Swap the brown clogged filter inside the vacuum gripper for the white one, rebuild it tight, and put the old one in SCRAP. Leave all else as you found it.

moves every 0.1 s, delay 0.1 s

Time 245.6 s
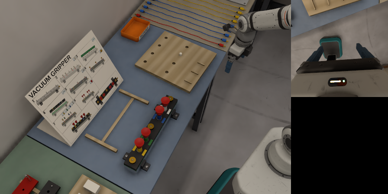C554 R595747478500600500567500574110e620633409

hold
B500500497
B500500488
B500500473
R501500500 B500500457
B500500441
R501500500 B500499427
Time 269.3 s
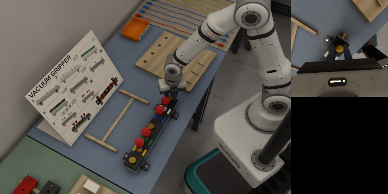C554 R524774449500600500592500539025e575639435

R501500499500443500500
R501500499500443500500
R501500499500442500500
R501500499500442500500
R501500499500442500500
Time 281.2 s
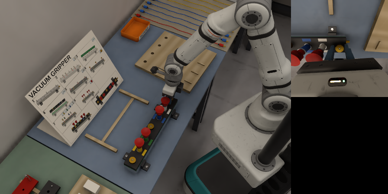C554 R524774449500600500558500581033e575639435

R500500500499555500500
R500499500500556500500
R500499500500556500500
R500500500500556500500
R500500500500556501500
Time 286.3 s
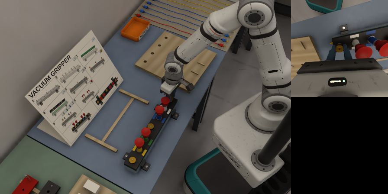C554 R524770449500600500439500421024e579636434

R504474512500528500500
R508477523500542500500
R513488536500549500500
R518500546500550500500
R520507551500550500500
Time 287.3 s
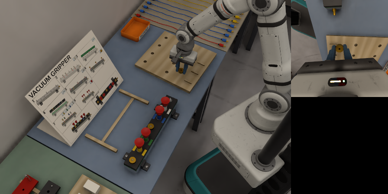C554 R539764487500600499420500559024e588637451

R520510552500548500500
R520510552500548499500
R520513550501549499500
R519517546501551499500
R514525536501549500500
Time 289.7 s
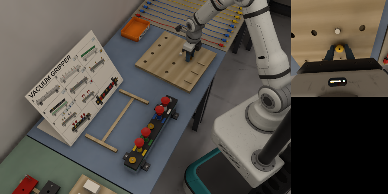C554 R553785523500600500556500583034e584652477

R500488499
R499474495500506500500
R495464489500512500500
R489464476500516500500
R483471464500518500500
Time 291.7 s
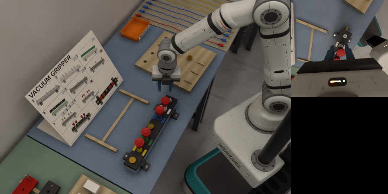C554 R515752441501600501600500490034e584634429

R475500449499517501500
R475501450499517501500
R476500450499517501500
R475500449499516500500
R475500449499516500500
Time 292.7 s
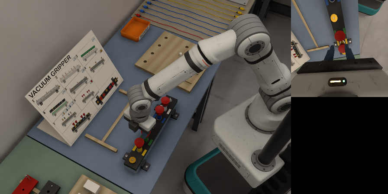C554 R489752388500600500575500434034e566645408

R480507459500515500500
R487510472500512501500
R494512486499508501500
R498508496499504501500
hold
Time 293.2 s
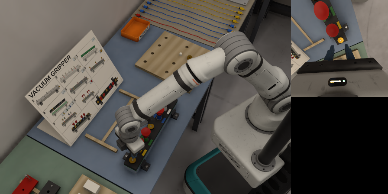C554 R483756376500600500562500421034e559651401

hold
hold
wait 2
R502504499
R505511498
R504522498
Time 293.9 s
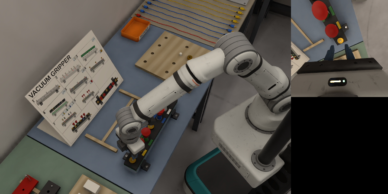C554 R484759375500600500562500421034e559651401

R502530500
R500531501
R500526500
R501519500
R501514500
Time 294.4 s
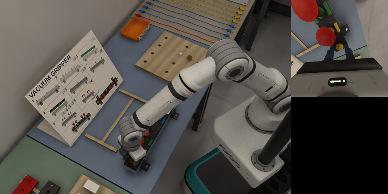C554 R485772375500600500562500421034e554657399

R500508500
hold
hold
R500499500500500500466
hold
hold
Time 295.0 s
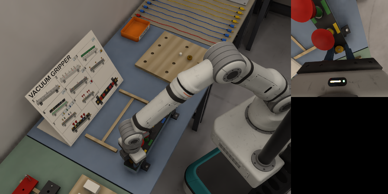C554 R484774375500600500562500421034e553658399

hold
hold
hold
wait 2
R501500500500477499500
R501499500500454499500
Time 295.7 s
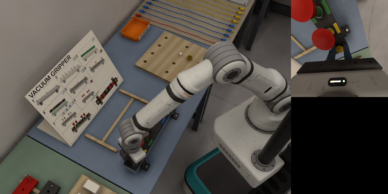C554 R484774375500600500564500423024e553658399

R501499500500444500500
R501499500500444500500
R501499500500443500500
R501499500500443500500
R501499500500443500500
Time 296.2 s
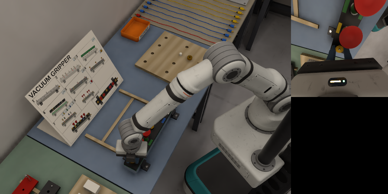C554 R484774375500600500599500513024e553658399

R501499500500444500500
R501499500501444500500
R501499500501443500500
R502499500500443500500
R502499500500443500500
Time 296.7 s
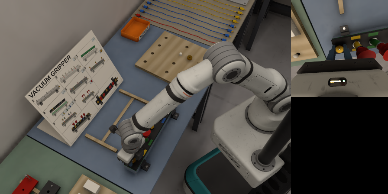C554 R484774375500600500540500592024e553658399

R502499500500443500500
R502499500501443500500
R502499500501444500500
R502499500501444500500
R502499500501443500500
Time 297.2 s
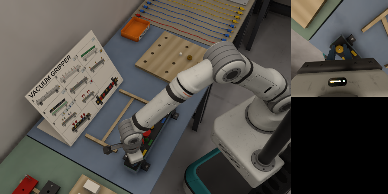C554 R484774375500600499442500581024e553657399

R502499500501443500500
R502499500501443500500
R501499500501443500500
R501499500501443500500
R501499500500444500500
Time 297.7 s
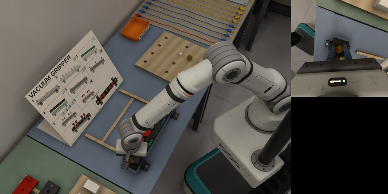C554 R484774375500600500400500491024e553658399

R501499500500444500500
R501499500500443500500
R501499500500443500500
R501499500500443500500
R501499500500443500500
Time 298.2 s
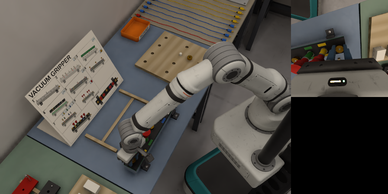C554 R484774375500600500456500410024e553658399

R501499500500447500500
R501500500500467500500
R501500500500487500500
hold
hold
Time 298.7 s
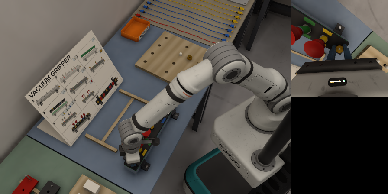C554 R484774375500600500516500401024e553658399

R501500500500501500510
R501500500500501500508
hold
hold
R500499500500504500500
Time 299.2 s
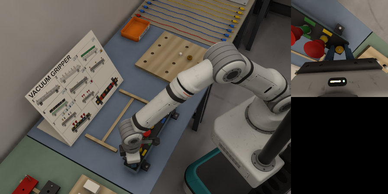C554 R485774375500600500515500401032e553658399

R500499500500523500500
R500500500500544500500
R500500500500555500500
R500500500500558500500
R500499500500558500500
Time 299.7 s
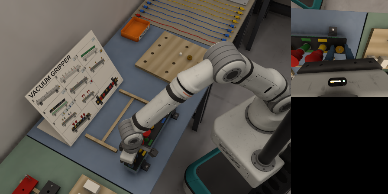C554 R485774375500600500445500417032e553657399

R500500500500558500500
R500500500500558500500
R500500500500557500500
R500500500500557500500
R500500500500558500500
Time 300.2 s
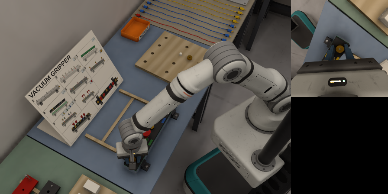C554 R485774375500600500400500506032e553657399

R500500500500558500500
R500500500500557500500
R500499500500557500500
R500499500500558500500
R500500500500558500500
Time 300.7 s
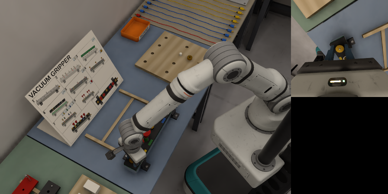C554 R484774375500600500456500590032e553657399

R501500500500557500500
R500500500499557500500
R500500500499558500500
R500500501500558500500
R500500500500557500500
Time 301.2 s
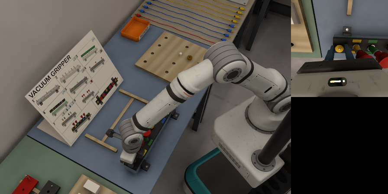C554 R485774375500600500556500583032e553657399

R500499500500557500500
R500500500500558500500
R500500500500558500500
R500500500500557500500
R500499500500557500500
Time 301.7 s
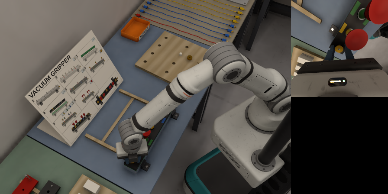C554 R485774375501600500600499494032e553658398

R500500500500554501500
R500500500500535501500
hold
R500500500500502500500
R500500500500500500489
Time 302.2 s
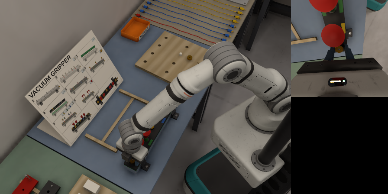C554 R485774375500600500584500445032e553657399

hold
hold
hold
R501499500500496500500
R501499500500477500500
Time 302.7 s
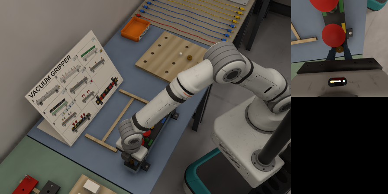C554 R484774375500600500585500447025e553657399

R501499500500455500500
R501499500500444500500
R501499500500442499500
R502499500500442499500
R502499500500442500500
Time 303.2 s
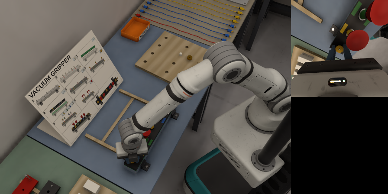C554 R484774375500600500593500536025e553657399

R502499500500442500500
R502499500500442500500
R502499500501443500500
R502499500501443500500
R502499500501442499500
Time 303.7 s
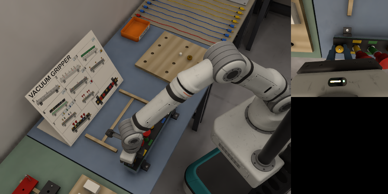C554 R484774375499600500516500599025e553657399

R502499500501442499500
R502499500500442499500
R502499500500442499500
R502499500501442500500
R502499500501442500500
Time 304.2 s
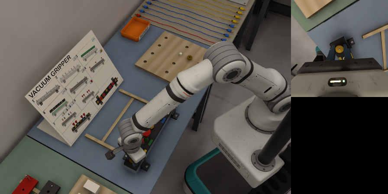C554 R484774375500600500422500563025e553657399

R502499500500442500500
R502499500500443499500
R502499500501443500500
R502499500501442500500
R501499500500442500500
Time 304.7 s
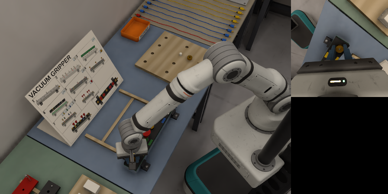C554 R484774375500600500407500464025e553657399

R501499500500442499500
R501499500500442499500
R501499500500442500500
R501500500500443500500
R501500500500446500500
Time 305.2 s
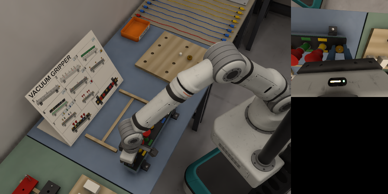C554 R484774375500600500485500401025e553657399

R501500500500465500500
hold
hold
hold
R501500500500500500510
R501500500500500500508
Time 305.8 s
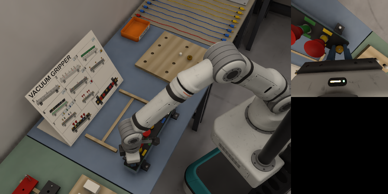C554 R484774375500600500516500401025e553657399

hold
hold
R500499500500513500500
R500499500500535500500
R500500500500551500500
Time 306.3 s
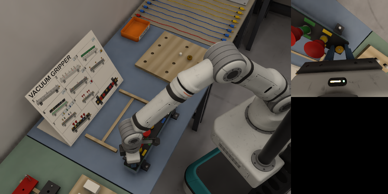C554 R485774375500600500502500400033e553657399

R500500500500557500500
R500500500500558500500
R500500500500558500500
R500500500500557500500
R500500500500557500500
